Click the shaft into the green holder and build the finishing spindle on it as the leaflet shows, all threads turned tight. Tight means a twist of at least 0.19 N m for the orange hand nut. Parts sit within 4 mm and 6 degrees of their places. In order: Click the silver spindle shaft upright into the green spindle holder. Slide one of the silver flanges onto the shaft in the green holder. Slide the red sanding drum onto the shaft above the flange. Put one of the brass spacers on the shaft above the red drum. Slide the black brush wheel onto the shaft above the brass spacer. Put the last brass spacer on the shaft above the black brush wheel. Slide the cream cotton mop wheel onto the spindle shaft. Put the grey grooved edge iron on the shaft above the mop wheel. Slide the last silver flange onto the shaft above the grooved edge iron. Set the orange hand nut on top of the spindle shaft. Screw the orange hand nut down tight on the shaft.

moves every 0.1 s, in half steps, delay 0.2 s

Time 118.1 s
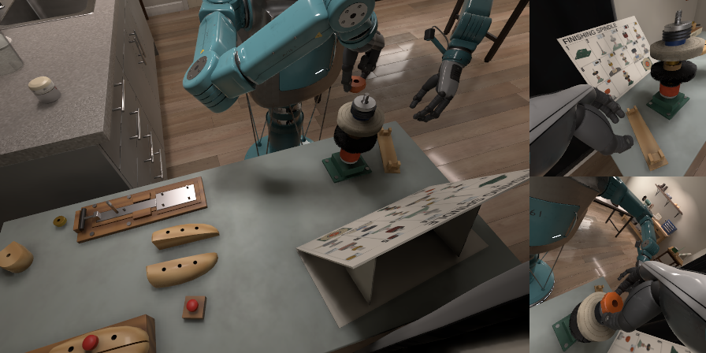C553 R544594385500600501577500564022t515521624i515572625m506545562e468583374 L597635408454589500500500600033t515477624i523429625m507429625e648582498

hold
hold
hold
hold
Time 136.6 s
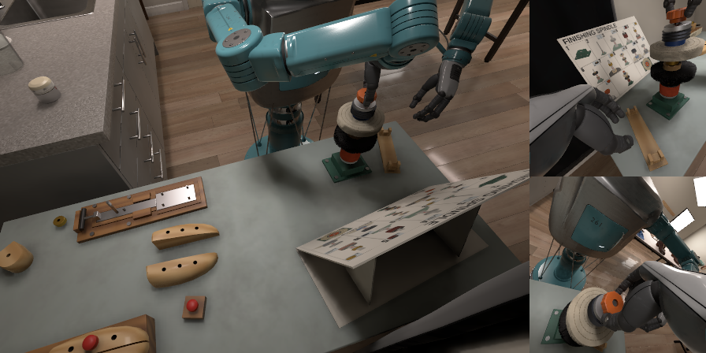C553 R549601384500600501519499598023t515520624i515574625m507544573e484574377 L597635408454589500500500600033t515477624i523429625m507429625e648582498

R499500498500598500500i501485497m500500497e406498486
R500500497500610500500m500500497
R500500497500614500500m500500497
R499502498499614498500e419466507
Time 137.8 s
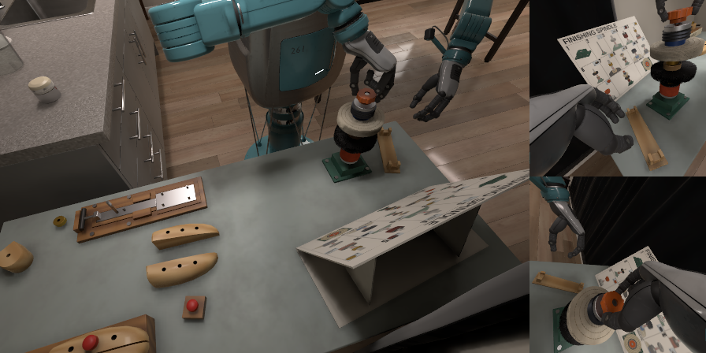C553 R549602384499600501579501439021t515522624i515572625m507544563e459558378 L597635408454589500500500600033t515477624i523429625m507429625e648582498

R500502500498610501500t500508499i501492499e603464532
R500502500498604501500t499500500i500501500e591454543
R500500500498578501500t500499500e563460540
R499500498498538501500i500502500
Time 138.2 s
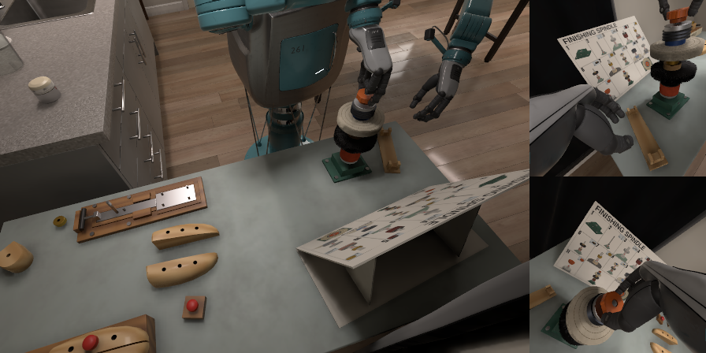C553 R549602384500600501509501400022t516521624i515572625m507544563e478548383 L597635408454589500500500600033t515477624i523429625m507429625e648582498

R499500498499488498500t501499500i500502500e490484507
R500500500502442499500t501498500i500503500
R500500500502410499500t501495500i500504500m500499504
R500502500502394499500t500496500m500500506
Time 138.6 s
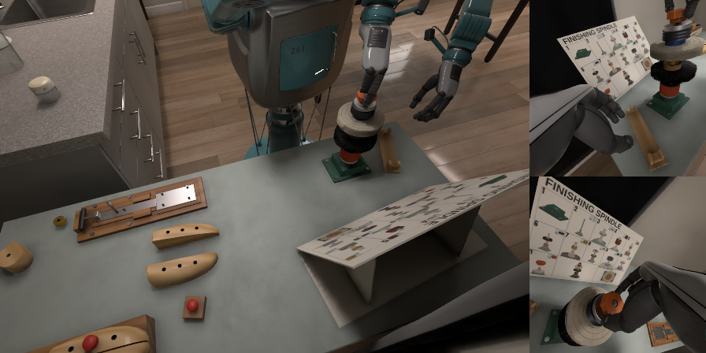C553 R549602384500600500479500402026t515518625i515574625m507544563e485542389 L597635408454589500500500600033t515477624i523429625m507429625e648582498

R500500500500388500500m500501507
R500498500500386500500m500500506
R500498500502388499500m500500505e416554479
R500500500500394497500
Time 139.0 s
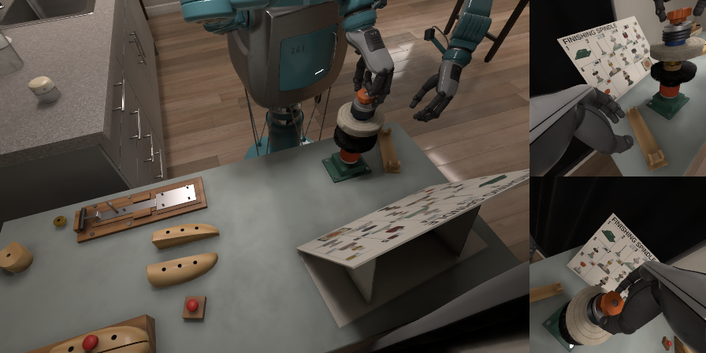C553 R549602384499600500549501413031t515515625i515578625m507544569e468547382 L597635408454589500500500600033t515477624i523429625m507429625e648582498

R500500500500398497500
R502498499502400499500
R502498499502400499500e515572481
R502500499502396499500
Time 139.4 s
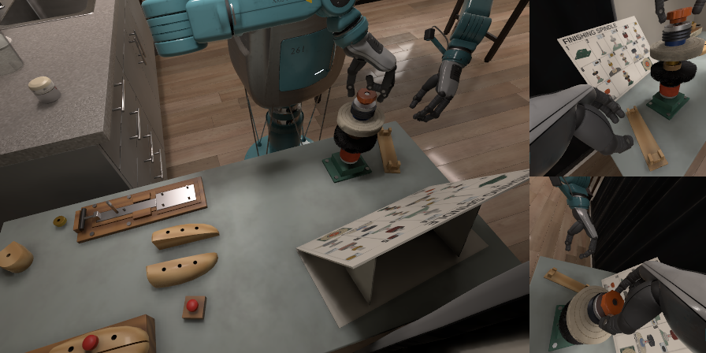C553 R549602384499600499596501474032t515514625i515578625m507544574e454558378 L597635408454589500500500600033t515477624i523429625m507429625e648583498

R499502498502390499500
R500500500500386500500
R502500499500386500500t500503500i500498500
R503502500500392500500t500505500i500495500
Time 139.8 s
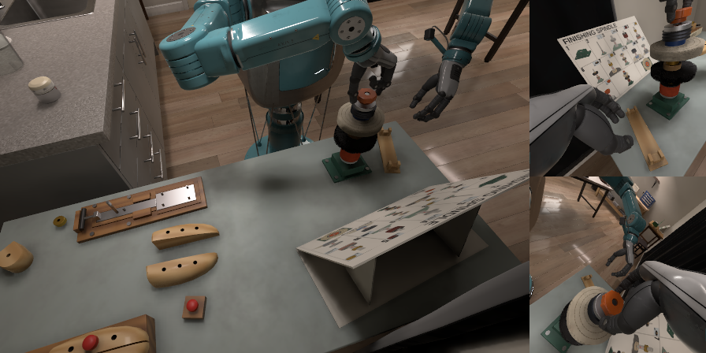C553 R549602384500600500588500547032t515514625i515578625m507544574e461571375 L597635408454589500500500600033t515477624i523429625m507429625e648582498

R501502502500402500500t500505500e593494517
R498500501498438501500t500505500i500495500
R500498500498476501500t500505500i500501500
R499500498t499500500i500499500
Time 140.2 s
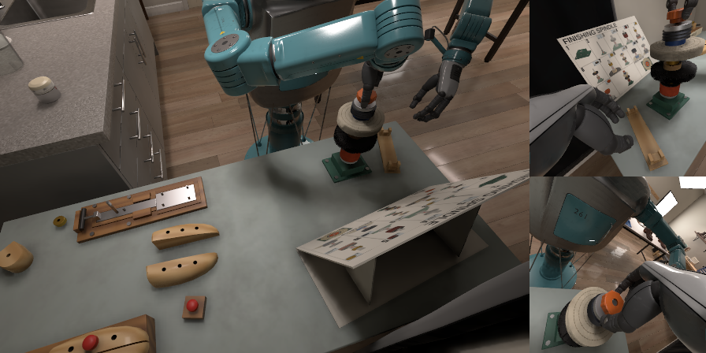C553 R549602384501600501529499596026t516518625i515575626m507544574e481574376 L597635408454589500500500600033t515477624i523429625m507429625e648582498

Rt500505499i501493499
R500500500498504501500t500511498i501486498m500500497
R500500500498536501500t501515496i502483496
R499500498498572501500m500500497
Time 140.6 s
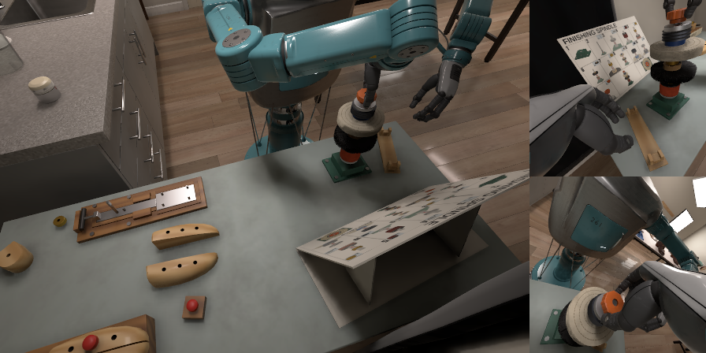C553 R549602384500600501519499598024t515520625i515574626m507544574e484573377 L597635408454589500500500600033t515477624i523429625m507429625e648582498

R499500498500598500500t501517496i501483496m500500497e406498486
R499500498500610500500t502516497m500500497
R499500498500616500500m500500497
R500500497499616498500m500500497
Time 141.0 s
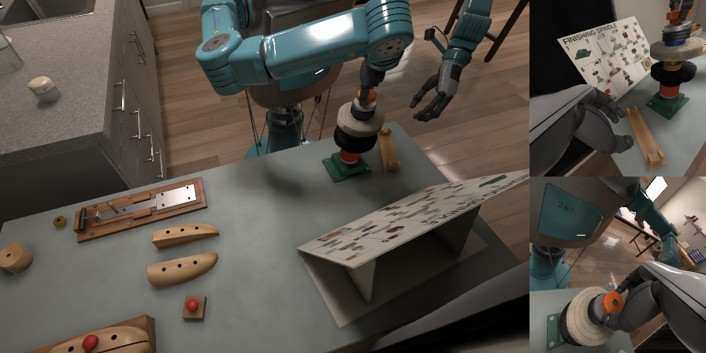C553 R549602384499600500559500581022t515522624i516572625m507544570e472574375 L597635408454589500500500600033t515477624i523429625m507429625e648582498

R499500498499612498500e441452512
R499500498499608498500m500500497
R499500498502606499500
R499500498500604500500
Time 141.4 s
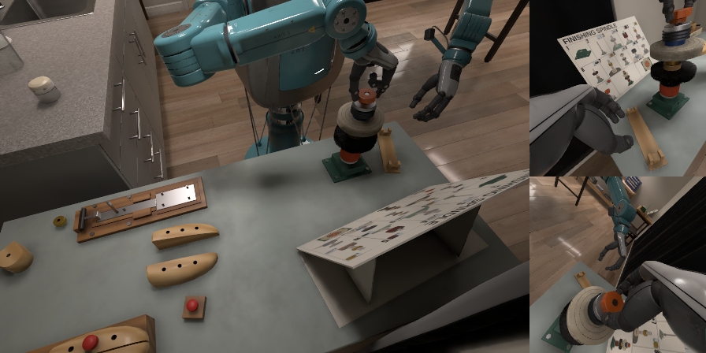C553 R549602384499600500599501511022t516522624i514572625m507544566e456567376 L597635408454589500500500600033t515477624i523429625m507429625e648582498

R500500500500606500500t500516496i503483496m500501498
R500500500497610500500e569446515
R499500498497614500500
R499500498500616500500e599454527
